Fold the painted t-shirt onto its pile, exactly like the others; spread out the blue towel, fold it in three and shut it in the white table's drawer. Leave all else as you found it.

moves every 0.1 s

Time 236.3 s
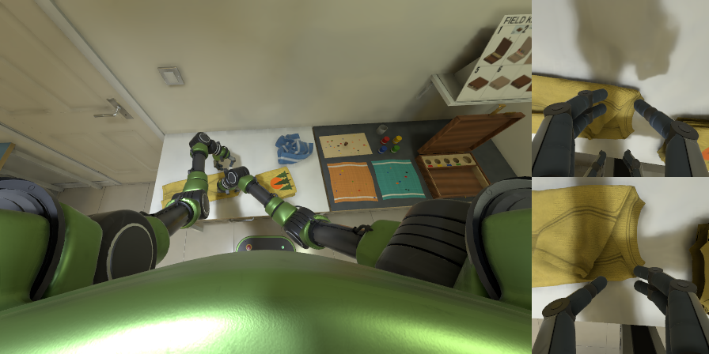C566 R453728334497599514597500523037t500473645i512526647m488526647e533648273 L444727370503599490597500524036t500527645i512474646m488474646e440645290 E500566

hold
R501500499 L501500498
R501502499 L501502496
R500505499 L501506493500500501500
R500508498 L502510489500500502500
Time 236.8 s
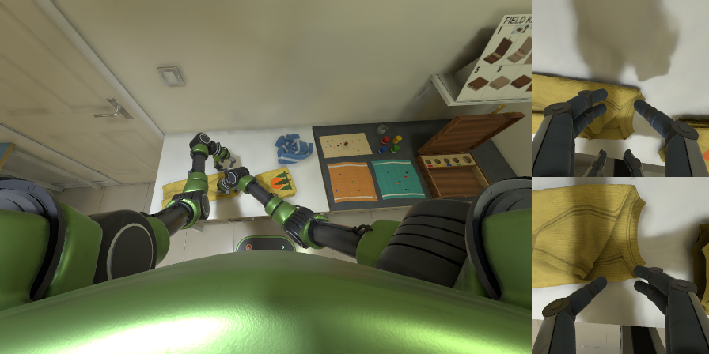C566 R453729334497599514597500523037t500473645i512526647m488526647e532648274 L444728369502599490597500524036t500527645i512474646m488474646e440645289 E500566

R500511498499500500500 L502513486500500503500
R500513498 L502515485501501503500
R500514498 L502516487501501504500
R500515498499500500500 L502517489
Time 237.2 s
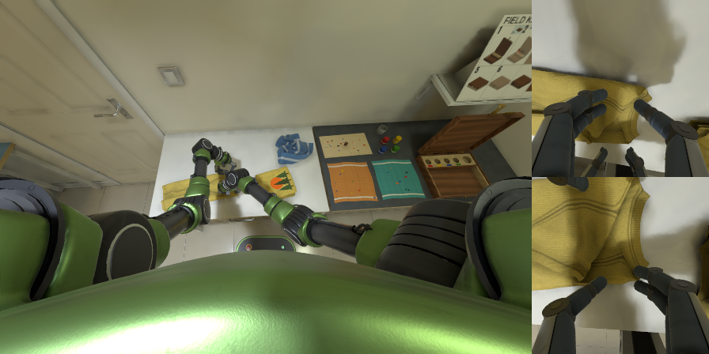C566 R453733334497599513597500523037t500473645i512526647m488526647e531647275 L445733365499600490597504523036t500527645i512474646m488474646e441647286 E500566

R500514498 L501516493500500503500
R500513499 L501515496
R501513499 L501513498500500501500
R501512499 L501511499
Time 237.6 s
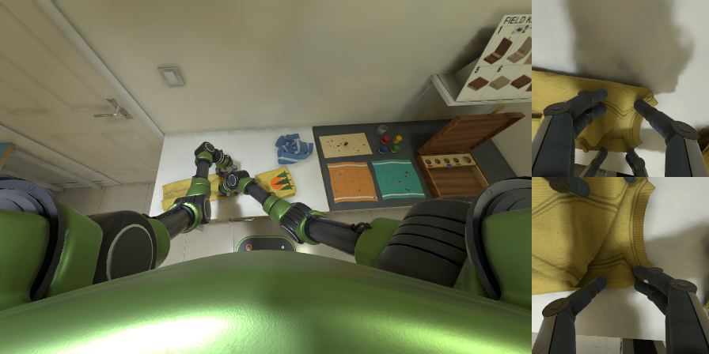C566 R453738334497599512597500523037t500473645i512526647m488526647e529646277 L445738364497599490597505523036t500527645i512474646m488474646e441647286 E500566

R501510499 L501509499
R501507499 L501507499
R501505499 L501505499
R501503499
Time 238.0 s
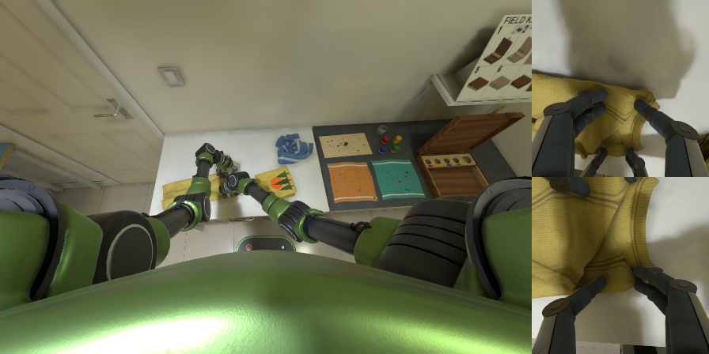C566 R453740334497599512597500523036t500473645i512526647m488526647e528645278 L445740364497599490597505523036t500527645i512474646m488474646e441646288 E500566

R501502499
Rt500499501 L501501499
Li500499501
hold
Lt500501501
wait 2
R501502499499500498500 L500501499
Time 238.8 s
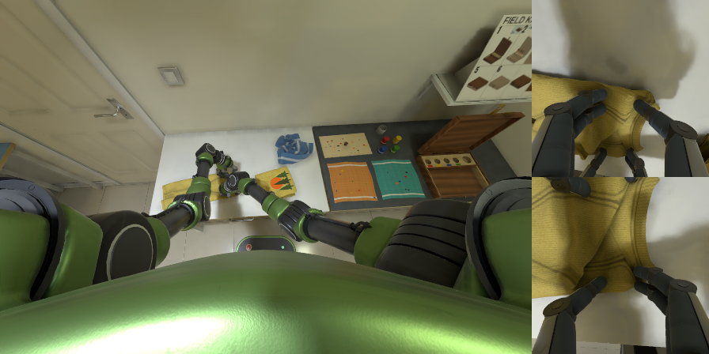C566 R453740334497599512597500523036t500473646i512526647m488526647e527645279 L445740364497599490597505523036t500527645i512474647m488473646e441646289 E500566

R501502499499500497500t500504500i500496500m500496500 Lt500496500i500504500m500504500
R500502499499500497500t500505500i500495500m500495500 L499501499t500495500i500505500
R500502499t500505500i500495500 Lt500495500i500505500m500504500
R500502498t500505500i500495500m500495500 L498501498t500495500i500505500m500504500
